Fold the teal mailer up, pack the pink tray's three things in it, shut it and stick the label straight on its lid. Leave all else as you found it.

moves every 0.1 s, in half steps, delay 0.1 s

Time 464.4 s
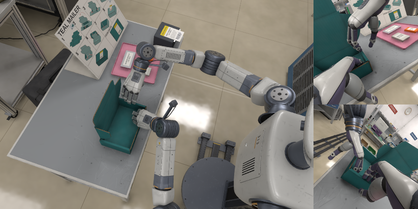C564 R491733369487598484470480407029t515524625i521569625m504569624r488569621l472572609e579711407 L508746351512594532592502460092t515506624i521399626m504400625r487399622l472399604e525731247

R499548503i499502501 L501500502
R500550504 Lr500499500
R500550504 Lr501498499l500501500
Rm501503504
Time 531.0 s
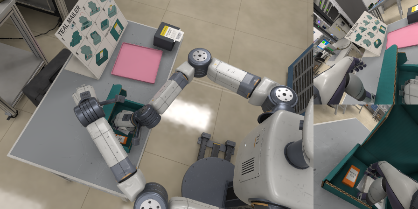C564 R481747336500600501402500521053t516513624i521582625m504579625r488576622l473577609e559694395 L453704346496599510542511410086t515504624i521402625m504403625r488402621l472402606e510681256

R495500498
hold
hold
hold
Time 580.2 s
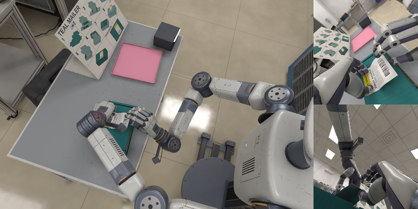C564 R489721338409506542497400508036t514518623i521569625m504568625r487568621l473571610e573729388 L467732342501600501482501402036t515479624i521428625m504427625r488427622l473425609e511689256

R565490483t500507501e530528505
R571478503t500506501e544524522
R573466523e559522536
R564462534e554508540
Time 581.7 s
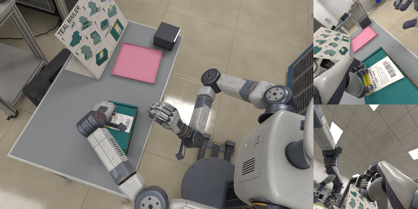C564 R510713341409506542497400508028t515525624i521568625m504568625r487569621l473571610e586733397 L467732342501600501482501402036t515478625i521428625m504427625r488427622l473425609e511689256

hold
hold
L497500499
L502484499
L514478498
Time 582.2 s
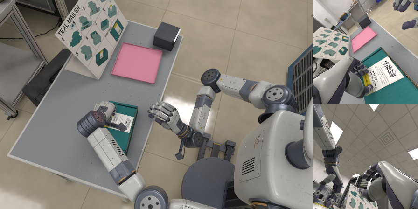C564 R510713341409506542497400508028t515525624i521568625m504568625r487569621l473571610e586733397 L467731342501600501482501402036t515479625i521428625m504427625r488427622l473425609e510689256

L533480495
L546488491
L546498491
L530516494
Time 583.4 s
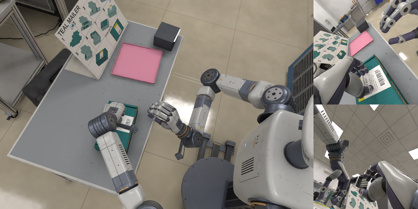C564 R510713341409506542497400508028t515525624i521568625m504568625r487569621l473571610e586733397 L479728340501600502482502402037t515479625i521428625m504427625r488427622l473425609e508690244

L544500492
L528516495
L512530497
L502536499
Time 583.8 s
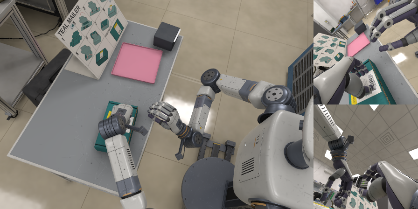C564 R510713341409506542497400508028t515525624i521568625m504568625r487569621l473571610e586733397 L485730339501600502482502402037t515479625i521428625m504427625r488427622l473425609e508692240

L500530500
L500500500e499492498
L499476498t500499500
L495454493
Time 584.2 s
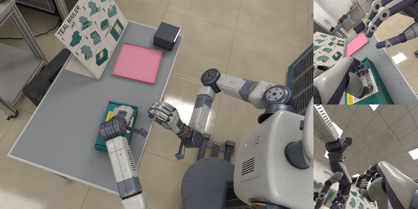C564 R510713341409506542497400508028t515525624i521568625m504568625r487569621l473571610e586733397 L485731338501600502482502402036t515479625i521428625m504427625r488427622l473425609e508691239

L493444483
L484442461
R499500498 L473444442
L471454436
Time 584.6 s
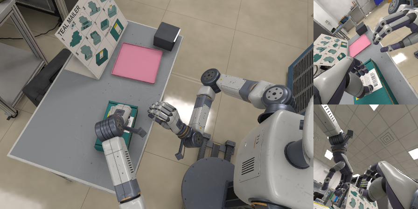C564 R510713341409506542497400508028t515525624i521568625m504568625r487569621l473571610e586733397 L482720332501600502482502402036t515479625i521428625m504427625r488427622l473425609e508687235

L476464449
L488480471
R501500502
hold
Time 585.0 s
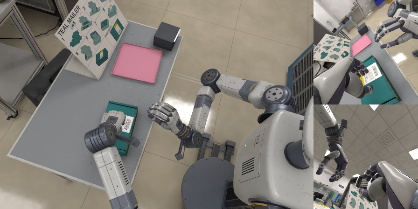C564 R510713341409506542497400508028t515525624i521568625m504568625r487569621l473571610e586733397 L479715325501600502482502402036t515479625i521428625m504427625r488427622l473425609e508685230

hold
hold
R508496518t500488500i500513500m500513500r500512500l500512500 L501492478t500512500i500488500m500489500r500488500l500489500
R517492541t500483500i500517500m500516500r500516500l500517500 L503484451t500517500i500483500m500483500r500486501l500485500e504488453
R527488563m500515500 L505476424r500486500
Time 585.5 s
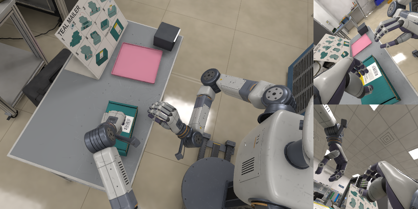C564 R511713344409506542497400508040t515519625i521575625m504575625r487575622l473577610e589732400 L479714322501600502482502402047t515484625i521422626m504422625r488421622l472419610e508684226

R533484573i500507500r500508500l500506499e554462560 L506472413r500492500
R535484578e561454561 L507470408l500498499
R534484579e564452558 L507470408
R529486568e559458547 L505474420
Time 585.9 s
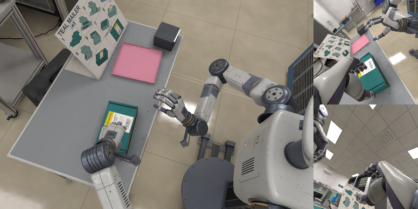C564 R517710358409506542497400508062t515508624i521585625m504585625r487586621l473587609e600724412 L481709305500600502482502402070t515496625i521411625m504411625r488410622l473411609e511682211

R523488553e547466534 L503478436
R513494531e528480519 L501488462
Re509492507 L500496485
hold
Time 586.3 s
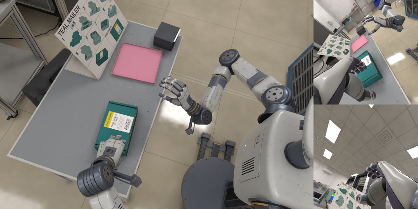C564 R521708367409506542497400508062t515508624i521585625m504585625r487586621l473588609e607719417 L481705294501600502482502402070t515496625i521411625m504411625r488410622l473412610e514682204

hold
hold
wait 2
R502498499
hold
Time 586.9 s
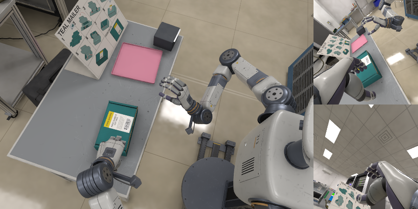C564 R521708367409506542497400508062t515508624i521585625m504585625r487586622l473588609e607719417 L481705294501600502482502402070t515496625i521411625m504411625r488410622l473412610e514682204

hold
hold
hold
hold
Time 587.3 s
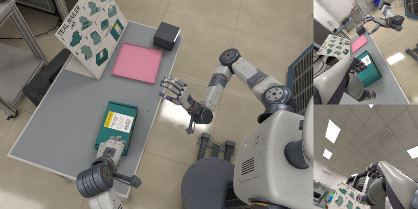C564 R521708367409506542497400508062t515508624i521585625m504585625r487586621l473588609e607719417 L481705294501600502482502402070t515496625i521411625m504411625r488410622l473412610e514682204

hold
hold
hold
hold
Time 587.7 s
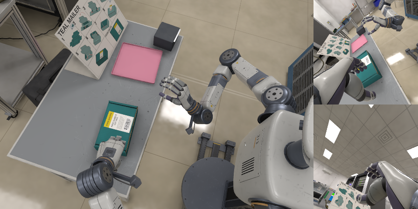C564 R521708367409506542497400508062t515508624i521585625m504585625r487586621l473588609e607719417 L481705294501600502482502402070t515496625i521411625m504411625r488410622l473412610e514682204

hold
hold
hold
hold
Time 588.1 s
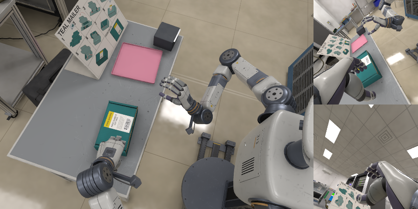C564 R521708367409506542497400508062t515508624i521585625m504585625r487586621l473588609e607719417 L481705294501600502482502402070t515496625i521411625m504411625r488410622l473412610e514682204

done
